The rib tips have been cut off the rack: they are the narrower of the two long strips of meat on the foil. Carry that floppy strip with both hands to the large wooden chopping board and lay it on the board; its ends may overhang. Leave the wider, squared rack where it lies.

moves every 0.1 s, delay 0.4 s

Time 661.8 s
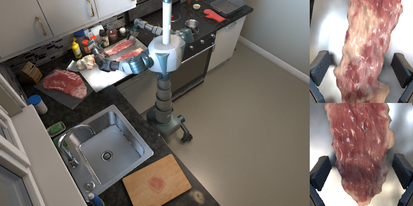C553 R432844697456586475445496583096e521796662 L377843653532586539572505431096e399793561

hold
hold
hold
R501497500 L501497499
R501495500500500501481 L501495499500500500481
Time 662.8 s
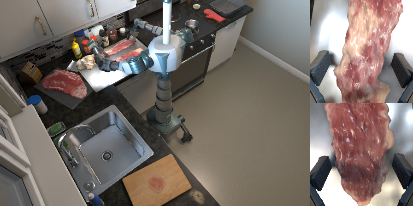C553 R431843697456586475445496583096e521796663 L377843653532586540572505431094e399793561

R502499500499500500460 L502498501500500500490
R502499500500500500460 L503498500500500500490
R501501499500500500490 L503498500500500500490
R500503499500500500490 L502499500500499500490
R500504499500500500490 L502499501500499500490
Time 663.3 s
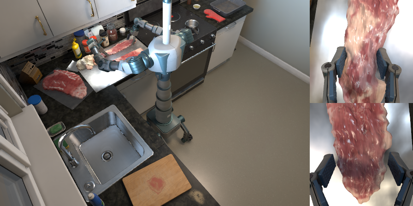C553 R431841697456586475445496583076e521795663 L377841653533586539572505431053e399792561

R501501499500500500490 L502499500500500500490
R501502499500500500490
R500503499500500500490 L502499501
R501503499500500500490
R500503499500501500490
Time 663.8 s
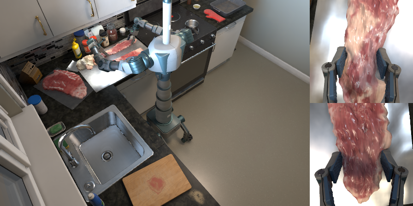C553 R432840697457586474444497583061e521795663 L377840652532586539572504431050e399792561

R500503499500501500490
hold
hold
hold
R501503499500500500490
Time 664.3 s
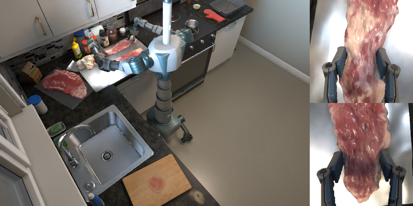C553 R432840697457586474444497583059e521795663 L377840652533586539572504431049e399792561

R500503499500500500490
R500504499500500500490
R500504499500501500490
R500504499500501500490
hold
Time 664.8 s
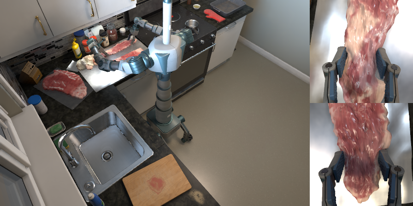C553 R432839697457586474444497583056e521795663 L377840652533586539572504431048e399792561

hold
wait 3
R501500499 L503495501
R503495498 L505489500
R506486497 L508480499
R511476496 L513473497
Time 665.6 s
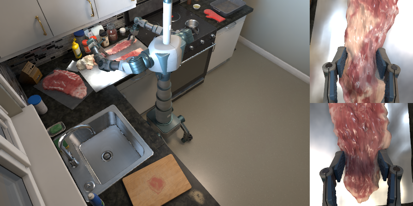C553 R432839697456586474444497583054e521794663 L377840652532586539572504431048e399792561

R517469494500500501490 L520468495
R523466493 L524465491
R527467491499499501490 L529466489500500500490
R530471489499499500490e518503504 L531470488500500500500
R533476487499499500490 L534475487
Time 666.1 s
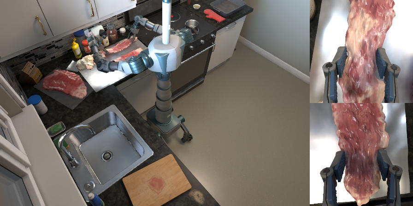C553 R434833696457587475444496583052e525795665 L380832652532586539572504431048e397791559

R534478487499499500490 L536478486500500499500
R536480487499499501490 L537480486e500508489
R537481486498499501500 L538481486500499500500
R537483487498499500500 L538482486
R536484487 L538484486
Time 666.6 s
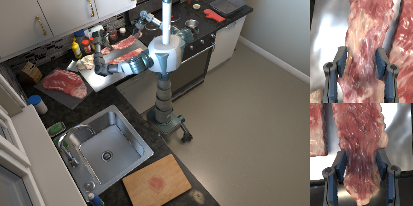C553 R449818691457587475444496583049e539797668 L396817646531586540573505431047e394793550

R536486486499498500500 L537485486499500499500
R536486487e529491503 L537486487499499499500
R533488489e528489503 L534487488
R529490490 L530489490
R521492493499499500500 L521492493
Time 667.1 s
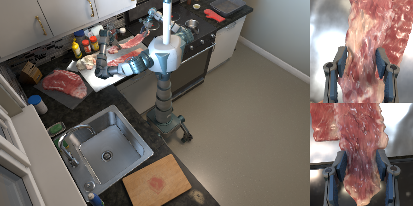C553 R468808683457586474443496582048e557798669 L415808638530586540574506433047e394796546

R513495495 L513495495
R506498498 L506497498
hold
hold
L502498499501499500500
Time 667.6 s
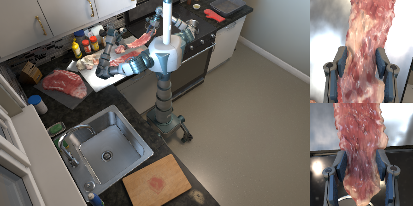C553 R482803678457586473441496581048e572795670 L429803633530586540574505433047e395797547

hold
hold
hold
hold
hold
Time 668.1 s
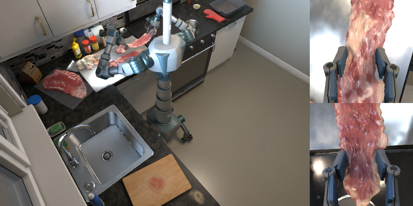C553 R483803678458586473441497581048e573795669 L431803632531586541575505434047e395798546

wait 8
B498500503
B494500511
L502497499 B488501521
R502497497 B481502530
B475503538
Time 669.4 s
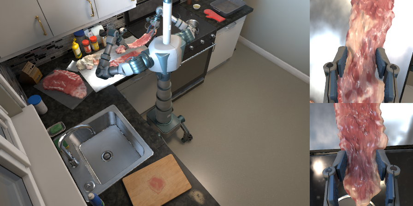C553 R483803678458586473441497581048e573795669 L431803632531586541575505434046e395798546

B469503547
B465502555
B461501562
B458500569
B455500573
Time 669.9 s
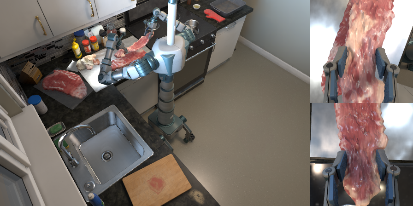C553 R477804670460586469434497575048e566795669 L429803620527586543580505441046e400798529

B454499576
B452499580
B451500582
B452501581
B452500579
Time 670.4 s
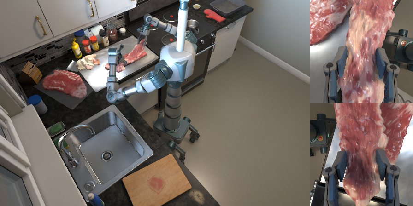C553 R463803637470586460416497555048e551795662 L430803577514586549593505464046e424798486

B454500576
B456500574
B460501568
B463501562
B467501555
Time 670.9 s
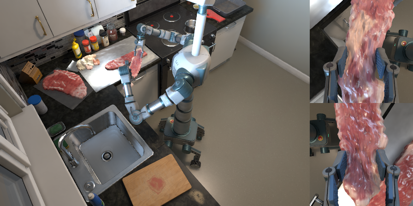C553 R458803600484586452404497527048e535795650 L445803532499586551600505494046e466798444

B472501547
B476501539
B482501530
B488500521
B494500510
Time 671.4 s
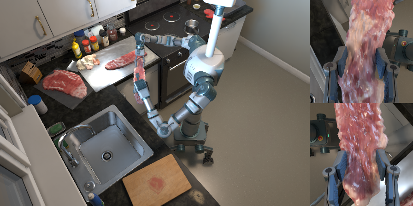C553 R463803570495586450400497504048e525795637 L466803501487586549598505518046e509798420

B499501505
B502503508
B504506517
B506510526
B508513534
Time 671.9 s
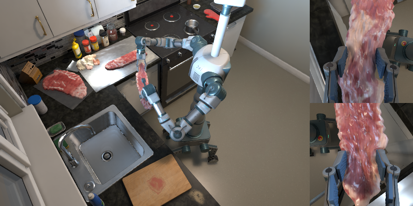C553 R466803560499586450400496495048e522795631 L475803492483586548596505526046e528798414

B509516543
B510519551
B511521557
B512523564
B513525569
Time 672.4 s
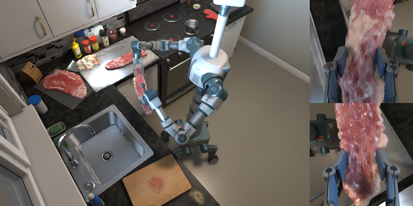C553 R460804545504586449401497486048e512795621 L475803478479586546594505535046e534798405

B514527573
B515528577
B515529579
B515531582
B515531582
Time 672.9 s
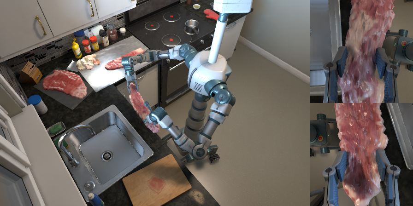C553 R453804506515586451406497466048e486795589 L482803443470586541585505553046e557798383

B516530582
B515530580
B515529578
B514528575
B513526571
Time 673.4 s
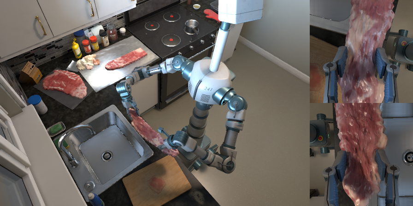C553 R457804450528586458420497439048e465795539 L504803398459586530565505576046e593798364

B512524566
B512522560
B511520554
B509517547
B507513538
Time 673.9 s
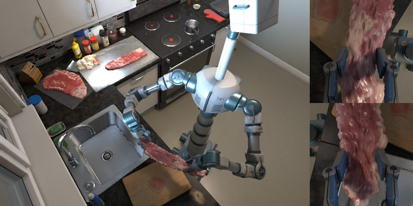C553 R480804395540586469443497418048e459795486 L540803360452586516538505592046e632798355

B506511530
B505508522
R498498503 B503505513
hold
hold
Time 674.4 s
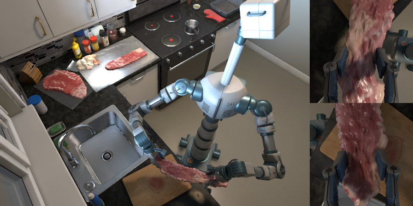C553 R501803367545586477459497409048e463795452 L566803345449586507521505598046e658798356

hold
hold
hold
hold
hold
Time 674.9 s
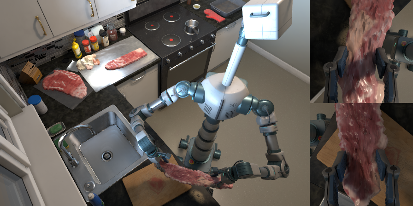C553 R505803363545586478462497408048e465795444 L570803342449586505518505598046e664798357

hold
hold
hold
hold
hold
hold
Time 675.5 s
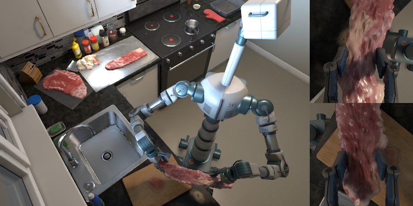C553 R504803363546586478462497408048e465795444 L570803343450586505518505598046e664798357

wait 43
R495498500 L496498501
R487499499500499500500 L488499501500499500500
R474500498500498500500 L476500501500498500500
R464502496500498501500 L466502501500498501500
R458504495500498501500 L460504501500498501500
R457506495499498501500 L458506501500497501500
R457508496499498501500 L459508501499497501500
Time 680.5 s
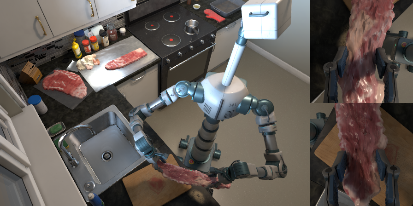C553 R500804363546586479463497407048e465794445 L566804342450586505517504598046e661798357

R458510496500498501500 L461511501499497501500
R460514495500498501500 L464515501500497501500e467505507
R462518495500498502500 L466520500500497501500
R467523496500498502500 L471526500
R473527497 L476529501499498501500
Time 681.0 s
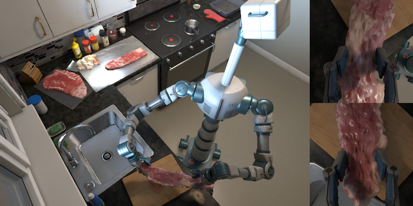C553 R479808360547586480467497406048e463790445 L546808342450586503513504599046e643797355

R481530498499499501500 L484531501
R487530499 L492530501
R494524500 L498524501
R500516500 L501517501
R502510501 L501509500
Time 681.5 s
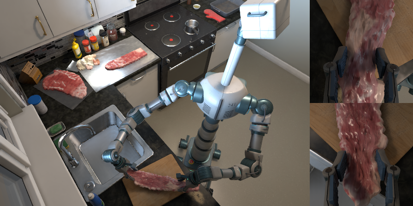C553 R458822357548586483471497404048e464788440 L526823343450586501509504600046e629801359

R503506501 L501504501
hold
R503503500
hold
hold
